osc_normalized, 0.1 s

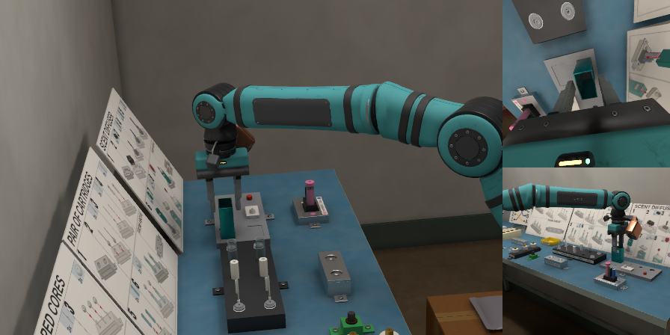R 864 -364 83, 0 0 -100, 98 21 0, 44. Camera 541 1270 818, 15 -92 -37, -99 -13 -6

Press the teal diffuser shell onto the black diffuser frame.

[0.002, 0.001, -0.009, 0.000, 0.000, 0.000, 0.20]
